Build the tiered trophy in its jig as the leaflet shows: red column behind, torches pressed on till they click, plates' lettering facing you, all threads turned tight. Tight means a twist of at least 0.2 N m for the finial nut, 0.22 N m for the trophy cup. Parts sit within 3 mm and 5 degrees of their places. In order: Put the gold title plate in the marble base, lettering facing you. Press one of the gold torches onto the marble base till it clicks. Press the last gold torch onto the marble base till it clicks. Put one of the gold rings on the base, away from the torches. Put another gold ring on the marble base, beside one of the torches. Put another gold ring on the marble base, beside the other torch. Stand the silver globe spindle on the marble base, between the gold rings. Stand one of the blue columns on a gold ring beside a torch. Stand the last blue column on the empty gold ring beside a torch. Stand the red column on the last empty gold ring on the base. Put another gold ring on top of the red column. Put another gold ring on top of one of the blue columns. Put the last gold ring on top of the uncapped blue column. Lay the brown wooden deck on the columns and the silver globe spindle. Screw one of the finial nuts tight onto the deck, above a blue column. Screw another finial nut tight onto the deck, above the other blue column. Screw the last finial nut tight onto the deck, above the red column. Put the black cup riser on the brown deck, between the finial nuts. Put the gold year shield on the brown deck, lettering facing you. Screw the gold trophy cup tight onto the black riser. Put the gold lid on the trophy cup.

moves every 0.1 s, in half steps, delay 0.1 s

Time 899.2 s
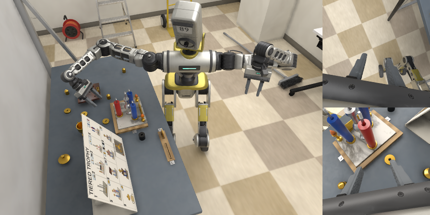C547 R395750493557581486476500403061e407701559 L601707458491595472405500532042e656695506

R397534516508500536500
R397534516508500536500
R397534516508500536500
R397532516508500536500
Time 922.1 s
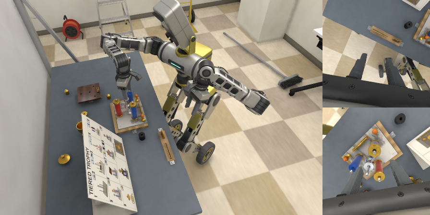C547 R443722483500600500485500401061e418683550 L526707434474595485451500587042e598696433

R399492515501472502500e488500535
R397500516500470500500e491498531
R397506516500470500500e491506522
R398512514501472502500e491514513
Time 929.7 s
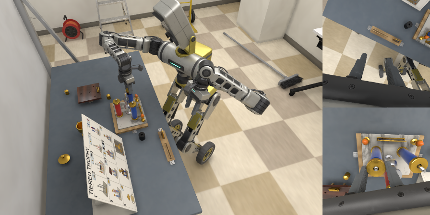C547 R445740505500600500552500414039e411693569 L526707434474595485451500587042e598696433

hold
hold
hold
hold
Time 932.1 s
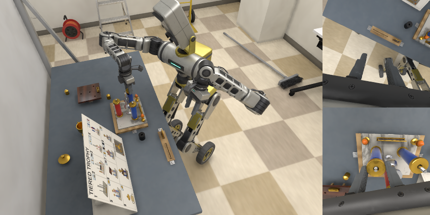C547 R444741505500600500552500415039e411694568 L526707434474595485451500587042e598696433

R502510499
R502512499
R502514499
R502512499
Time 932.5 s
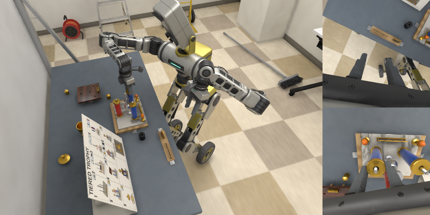C547 R444742505499600500552500415039e411694568 L526707434474595485451500587042e598696433

R502510499
hold
hold
R502502499500500500511
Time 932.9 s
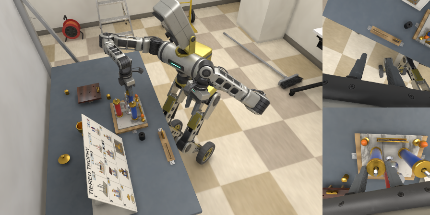C547 R444744505500600500552500415039e410695568 L526707434474595485451500587042e598696433

hold
hold
hold
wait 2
R498474501
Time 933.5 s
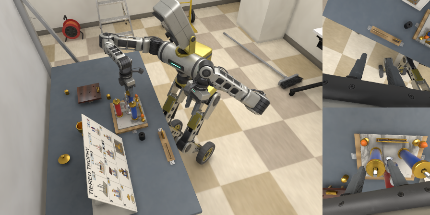C547 R445745505500600500552500415050e410695568 L526707434474595485451500587042e598696433

R495452504500504500484
R483450510500516500500
R467460518500530500500
R459472522500536500500
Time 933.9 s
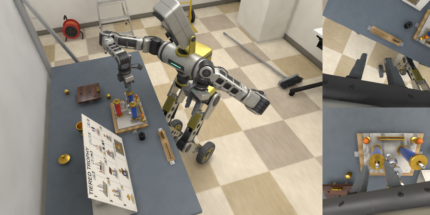C547 R443737506500600500547500412034e411693570 L526707434474595485451500587042e598696433

R458482524500536500500
R458488524500538500500
R458492523500538500500e502498537
R458494523500538500500e504498536
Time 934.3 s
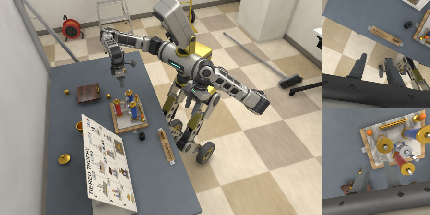C547 R433732512500600500517500402034e411692580 L526707434474595485451500587042e599696433

R458496524500538500500
R458498524500538500500
R459502522501538502500
R459506522501538502500
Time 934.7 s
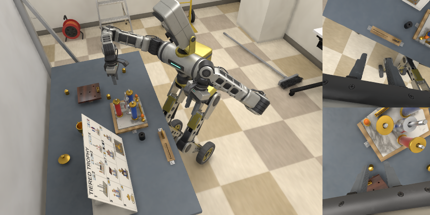C547 R425731517500600500492500400034e412693586 L526707434474595485451500587042e598696433

R458510523500538500500
R458516524500536500500
R458520524500536500500
R458524523500538500500
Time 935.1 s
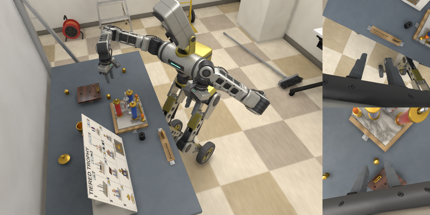C547 R415734522500600500461500408034e413697593 L526707434474595485451500587042e598696433

R458526523500538500500
R458528524500538500500
R458530524501538502500
R460534524501536502500
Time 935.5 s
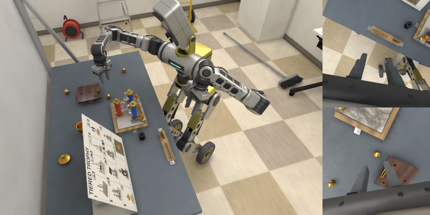C547 R406739527500600500438500421034e413699597 L526707434474595485451500587042e598696433

R459534522500536500500
R458534523500538500500e506504517
R458534523498538501500
R458534523498538501500
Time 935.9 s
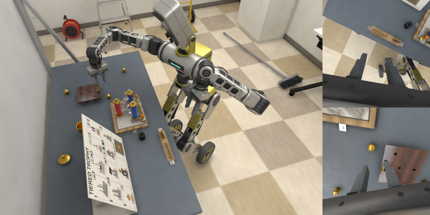C547 R396747533500600500417500445034e415702602 L526707434474595485451500587042e598696433

R460536524500536500500
R467536518500530500500
R476538514501524502500
R486532509501514502500
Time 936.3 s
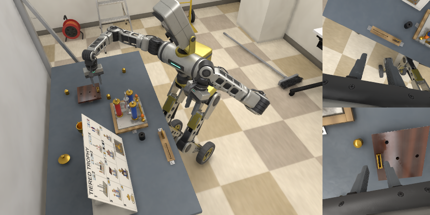C547 R389754537500600500406500465034e415704604 L526707434474595485451500587042e598696433

R495522503
R498512501
R500504500
hold
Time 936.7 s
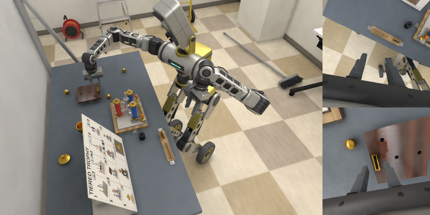C547 R387760538500600500404500471034e415706604 L526707434474595485451500587042e598696433

hold
R500512500
R501526502499500498500
R501530502
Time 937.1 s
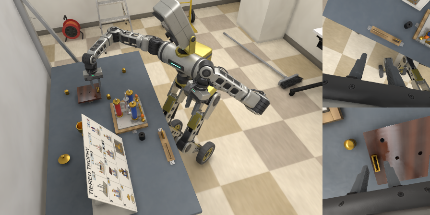C547 R387762538500600500404500471034e415706604 L526707434474595485451500587042e598696433

R500526500
R500520500
R500514500
hold
